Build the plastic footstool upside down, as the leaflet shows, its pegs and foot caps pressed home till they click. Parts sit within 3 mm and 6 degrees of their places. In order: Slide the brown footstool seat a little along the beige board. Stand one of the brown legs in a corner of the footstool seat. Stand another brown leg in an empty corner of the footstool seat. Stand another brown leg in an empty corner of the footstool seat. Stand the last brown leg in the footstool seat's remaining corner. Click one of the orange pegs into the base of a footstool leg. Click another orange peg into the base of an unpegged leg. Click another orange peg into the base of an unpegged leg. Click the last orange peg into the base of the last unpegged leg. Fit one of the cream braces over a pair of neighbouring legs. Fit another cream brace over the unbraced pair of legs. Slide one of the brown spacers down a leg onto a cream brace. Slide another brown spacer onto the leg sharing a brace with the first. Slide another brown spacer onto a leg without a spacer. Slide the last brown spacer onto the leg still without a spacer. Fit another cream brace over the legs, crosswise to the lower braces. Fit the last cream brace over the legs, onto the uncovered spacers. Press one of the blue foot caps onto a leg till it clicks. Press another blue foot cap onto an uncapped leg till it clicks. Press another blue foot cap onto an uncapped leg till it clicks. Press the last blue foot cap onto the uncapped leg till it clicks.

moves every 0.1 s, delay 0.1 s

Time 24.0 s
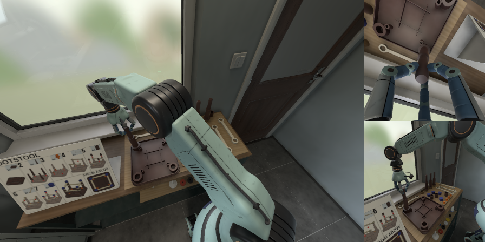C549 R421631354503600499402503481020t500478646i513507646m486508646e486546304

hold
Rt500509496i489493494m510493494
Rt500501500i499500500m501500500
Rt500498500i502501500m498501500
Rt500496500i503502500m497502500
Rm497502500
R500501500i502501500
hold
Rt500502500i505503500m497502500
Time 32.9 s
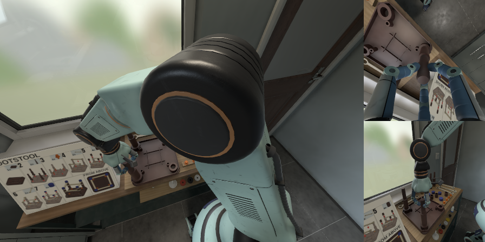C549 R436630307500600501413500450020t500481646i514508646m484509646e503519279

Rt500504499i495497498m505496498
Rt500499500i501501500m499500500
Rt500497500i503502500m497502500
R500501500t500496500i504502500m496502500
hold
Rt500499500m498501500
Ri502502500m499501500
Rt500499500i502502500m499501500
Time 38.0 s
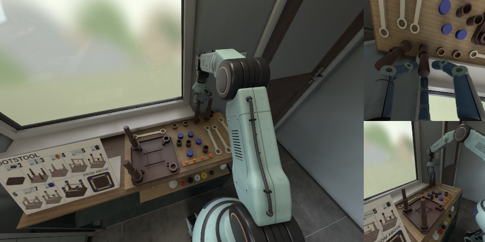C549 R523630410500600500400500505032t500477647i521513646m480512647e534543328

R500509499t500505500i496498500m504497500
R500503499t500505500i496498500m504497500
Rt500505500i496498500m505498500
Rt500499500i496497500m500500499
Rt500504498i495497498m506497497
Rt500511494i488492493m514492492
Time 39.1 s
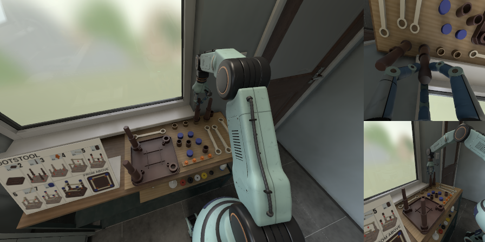C549 R521625409500600500400500505021t500483646i516510646m484509646e534540326

R473484478t500514493i483490491m518489490
R463491470499499500500t500516492i481489489m520488488
R458495468t500517491i481488488
R458497468499499500500t500517492
R459497468m520488488
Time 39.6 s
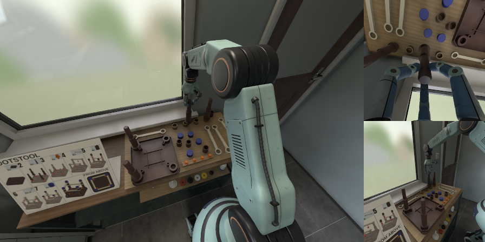C549 R502620394500600500400500504020t500483646i516510646m484509646e527531315

R459497467499499501500
R458497466
R459496467499499500500
R459497468499499500500
R460499470499499501500
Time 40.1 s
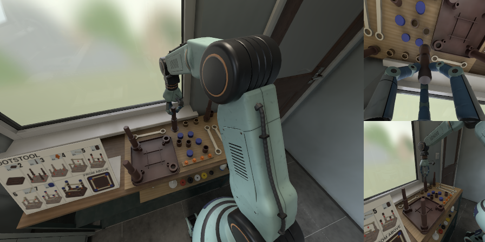C549 R479619376500600499400500502020t500483646i516510646m484509646e519525305

R469502476499499501500
R479505483
R490504492
hold
hold
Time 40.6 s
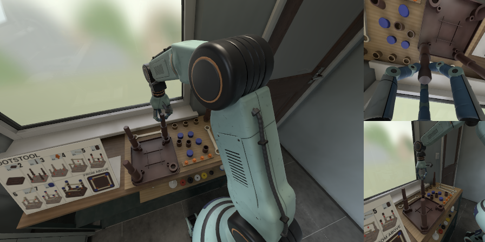C549 R469620368500600498400500501020t500483646i516510646m484509646e515525303

hold
R500507500501499500500
R501515501502499499500
R501517501
R500516500
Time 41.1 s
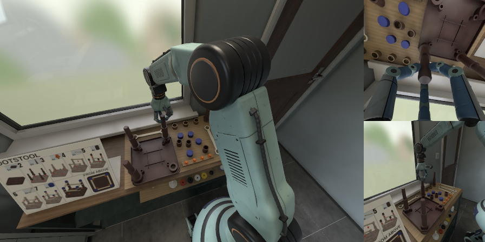C549 R470625368500600500400500500020t500483646i516510646m484509646e515526304

R500516499
R500515500
R500509500
hold
hold
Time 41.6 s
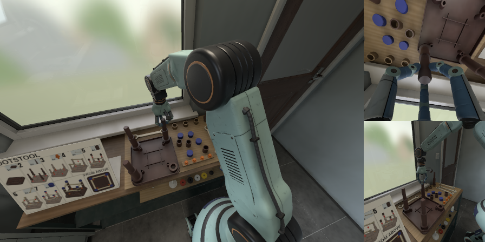C549 R470631368500600500400500500020t500483646i516510646m484509646e513527305

hold
Rt500513494i485491492m515490492
Rt500504498i495497498m505496498
Rt500499500i501500500m499501500
Rt500497500i503501500m497502500
Rt500495500i504502500m496503500
Ri503502500m497502500
hold
Rt500498500
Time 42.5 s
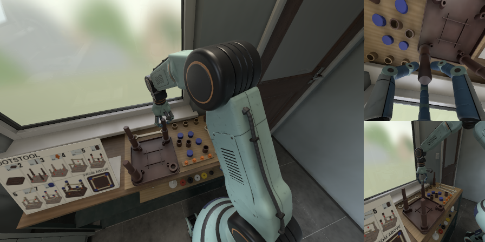C549 R470631368500600500400500501031t500477646i521512646m480512646e513528305

Rm499501500
hold
Rt500499500
Rm499500500
hold
R500498500t500494500i506503500m494503500
R500488500
R501477501
R508471505500498500500t500498500
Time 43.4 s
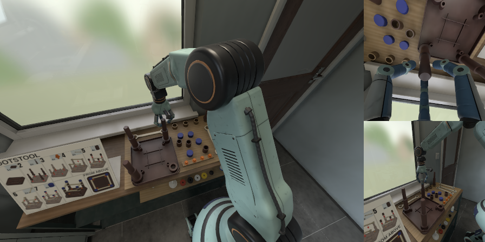C549 R470626368500600500400500500044t500470646i526515646m474515646e514526304

R516472511500496500500
R528481518500496500500
R538490524500496500500
R543496527499495500500
R543499528500495500500
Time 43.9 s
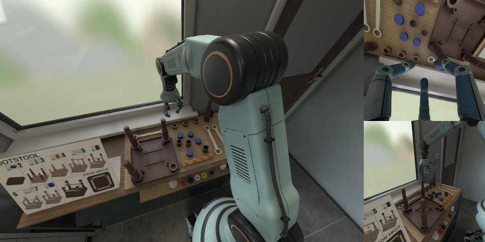C549 R486617379500600499400500492046t500470646i527515646m473515646e522524306

R543500529500495499500
R542501528500495499500
R543502529501495500500
R542502528501496500500
R542501528500496500500
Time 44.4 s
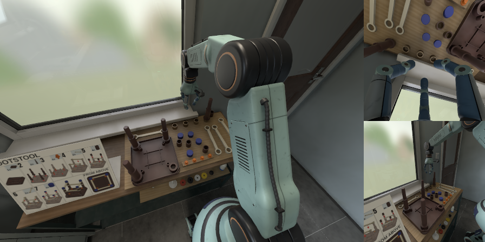C549 R510617395500600500401500483046t500470646i527515646m473515646e530529314

R542501528500496499500
R543501528501496499500
R543501529501495500500
R542502528500495500500
R540504527500495500500
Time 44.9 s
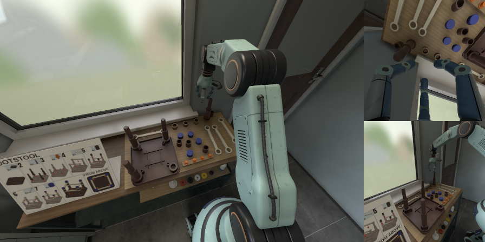C549 R533618410500600499403500475046t500470646i527515646m473515646e539539326

R531506521501495500500
R520506513501496499500
R510504506
hold
R500501500500500500500
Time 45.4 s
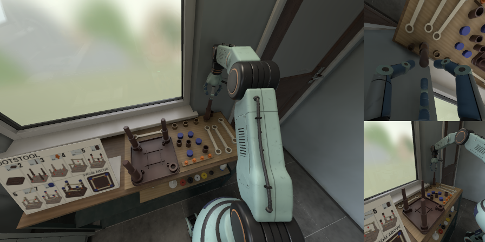C549 R543620417500600500405500469046t500470646i527515646m473515646e544545331

R500500500
hold
R500501500t500505500i497498500m504498500
R500507500
R501515500501500500500i497498500m504498500
R501521499t500505500i497498500m504498500
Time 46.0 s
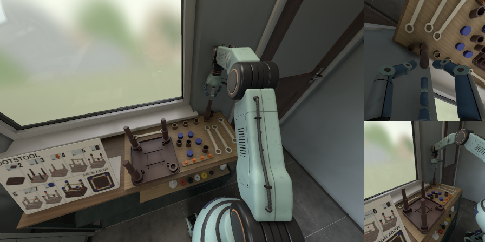C549 R543623417500600500405500469038t500474646i524514646m476514646e544546331

R501522500t500505500i497498500m504498500
R500521500i497498500m504498500
R500516500t500505500i497498500m504498500
R500509499t500505500i496498500m504498500
R500503500m504497500
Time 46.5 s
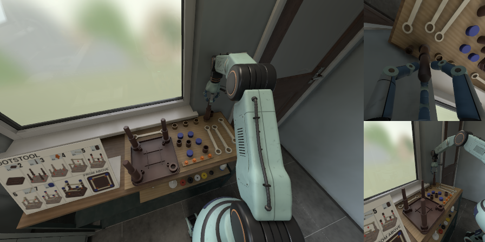C549 R543633417500600500405500469026t500481646i520511646m482511646e544548332

Rt500505500i496498500m504497500
Rt500499500i499500500m500499500
Rt500506497i493496497m508495496
Rt500512494i485492492m516491491
R500499500t500518491i479488488m522488487
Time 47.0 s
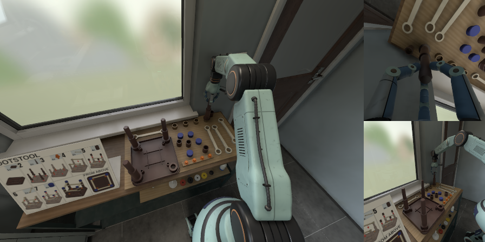C549 R543633417500600500405500469021t500483646i518510646m484509646e544548332

R500489500
R499478499t500511495i487492493m514492492
R496474493
R490475485500501500500t500511494i486492492m515492491
R482482472499502500500t500513493i484490491m518490490
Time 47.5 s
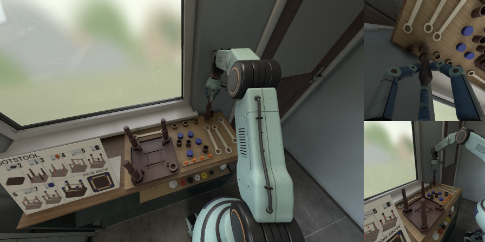C549 R541623414500600501405500470020t500484646i517510646m484509646e543542328

R475488461499503500500t500515492i482489489m520489488
R472492457i481489489
R471494456500502500500
R471495455t500515492
R472495455499502501500
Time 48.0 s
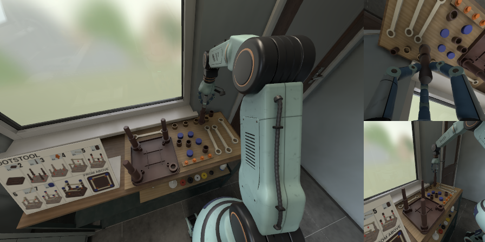C549 R526619391500600501404501474020t500484646i517510645m484509646e537524310

R472496456
R472497457499501500500
R472497457499502500500
R472497456
R472498455499502500500
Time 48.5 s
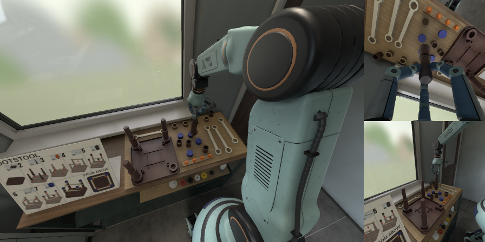C549 R511617366500600501403500477020t500484646i517510645m484509646e534514292

R472498456
R472498456499502501500
R472499456
R473499456499502501500
R473500456
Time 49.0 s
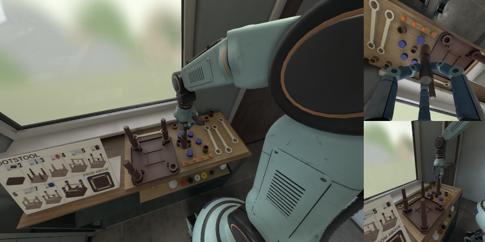C549 R496616341500600501402500481020t500484646i517510645m484509646e534509277

R474502457498502500500
R474504459498502500500
R480506468499502501500
R487507479499502501500
R493504489
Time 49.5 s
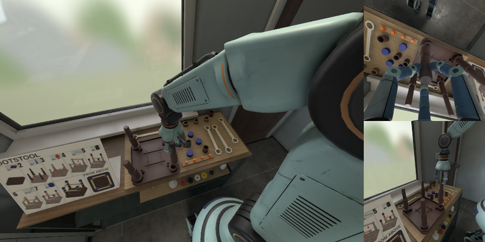C549 R485619322500600500401500484020t500484646i517510645m484509646e535508271

hold
Ri481488489m521490488
R500500501
R500502501
R500508501
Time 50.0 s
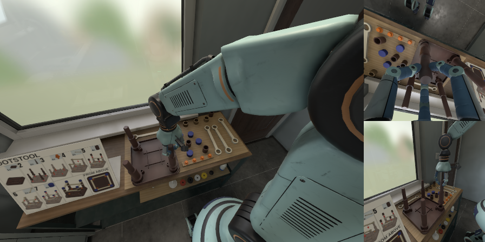C549 R484620321499600499401499484020t500484646i517509646m484510646e534508271

R500514500
R500517500
R500516500
R500516500
R500516500
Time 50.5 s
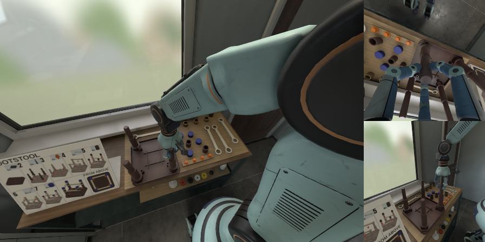C549 R484628322499600499401499484020t500484646i517509646m484510646e531509275

R500510500
hold
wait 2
Rt500511495i485492492m516492492
Rt500504499i495497498m506497498
Rt500499500i501500500m499500500
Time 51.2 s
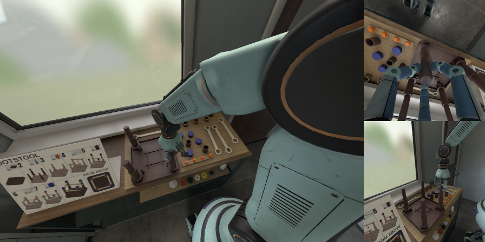C549 R484631322499600499401499484022t500483646i519510646m484510646e530510276

Rt500497500i503501500m497502500
Rt500496500i503502500m496502500
hold
Rt500498500
R500500500t500497500i499500500
Rt500496500i500500501m499500500
hold
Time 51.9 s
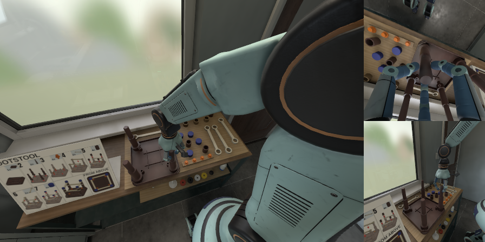C549 R484631322499600499401499484030t500478646i521512646m480512646e529510276

Ri500501500m499500500
Ri500501500
hold
R500498500t500496500i503502500m496502500
R500488500
R500478500501500501500
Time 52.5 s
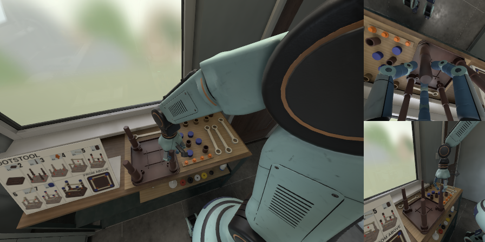C549 R484629322499600499401499484037t500473646i523513646m477513646e531509275

R503474500500497503500
R508476502499494505500
R519492506498490507500
R529511509497487509500
R532527511497487509500
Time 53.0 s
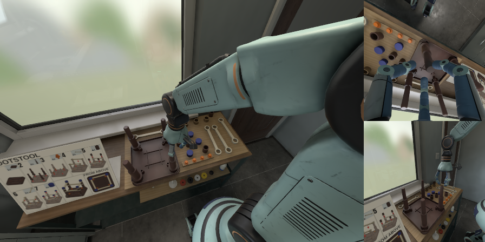C549 R491622324488599496405487471040t500472646i524514646m476514646e538507270

R531536512497488508500
R529542512497489508500
R526543512497489507500
R525543511497489506500
R524542510497490506500
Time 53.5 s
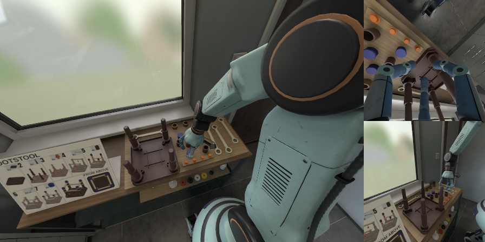C549 R506645330476596485416471453040t500472646i524514646m475514646e535514291

R524543510497490506500
R522542509497490506500
R515534505497492505500
R507525503498494503500
R502513501500496501500
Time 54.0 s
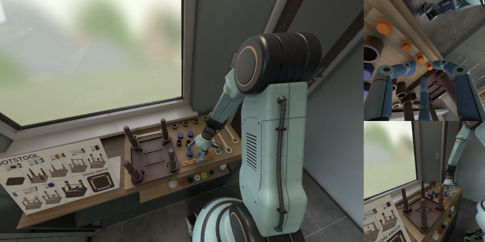C549 R516664334469592475428460443040t500472646i524514646m475514646e538528314

hold
hold
hold
Rt500510500
Rt500519498
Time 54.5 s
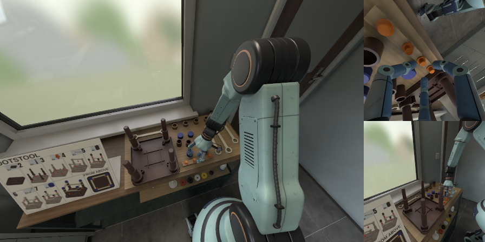C549 R516665334469592475429460442039t500473646i524514646m475514646e538528315

Rt500527489
Rt500531478
Rt500529475
Rt500522479
Rt500517482
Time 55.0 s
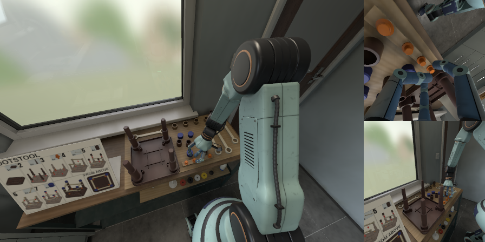C549 R516665334469592475429460442032t500516621i524514646m475514646e538528315

Rt500513486
Rt500507487
Rt500503491
hold
Rt500499495
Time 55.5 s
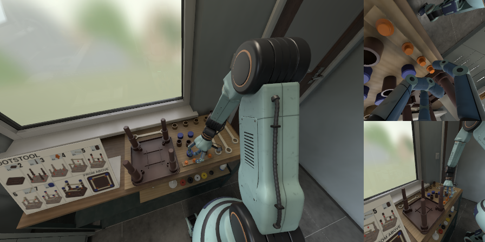C549 R516665334469592475429460442040t500528603i524514646m475514646e538528315

R501501500t500498499
R501508500t500499499
R502516501t500499498
R501518501499501500500
R501517500t500500497
R500510500
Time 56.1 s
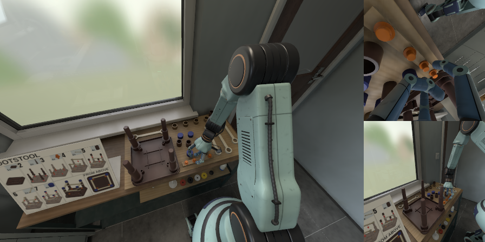C549 R516672334469592474429460442039t500527599i524514646m475514646e538534321

R500503500
hold
Rt500500501
Rt500501502i495497501m505498501
Rt500501502
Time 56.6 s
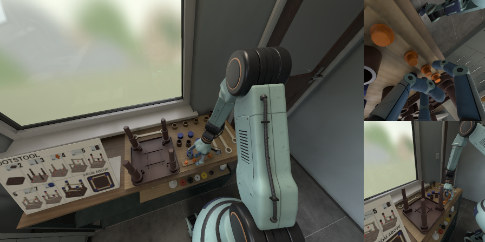C549 R516674334469592474429460443039t500527599i523514647m476514646e538534321

Rt500501502m505498501
Rt500501503i495497501m505497501
Ri495497501m504497501
Rm504497501
Ri495497500m505497500
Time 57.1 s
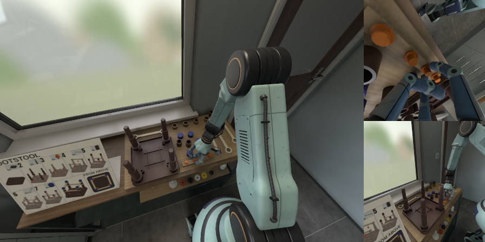C549 R516674334469592474429460443029t500529602i516509648m483510648e538534321

Ri494496499m505497500
Ri494496499m506496499
Ri493496499m506497499
Ri493497498m507497499
Ri492497497m508498498
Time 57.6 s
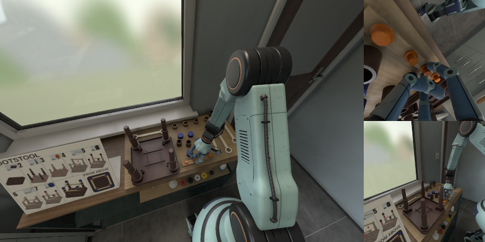C549 R516673334469592474429460443025t500529602i514507649m485507650e538534321

hold
R500500500
R500490500
R497479501500499500500
R483476506501496500500
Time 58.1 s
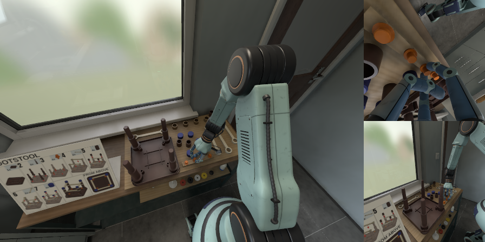C549 R516669334469592474429460442024t500529603i514506649m486507650e538531317

R467480511501493500500
R456484514500493500500
R451487515500494500500
R449489513500494500500
R449491509500494500500
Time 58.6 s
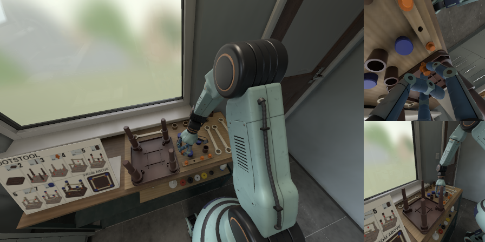C549 R493660341474592472436461433024t500529602i514505649m486507650e525529313

R447493503500494500500
R447494496501494501500
R449495488501494501500
R452497479500494501500
R455499472500494500500
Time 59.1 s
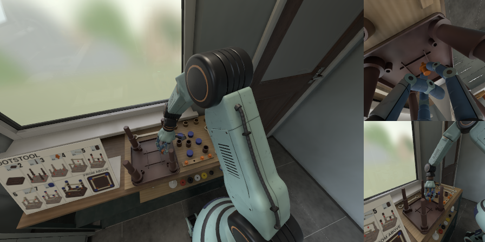C549 R465657336477592469445462426024t500529602i513505649m486507650e511532310

R457501469501494500500
R460502467501494501500
R464504467500495501500
R472506474500495501500
R481508482500495500500
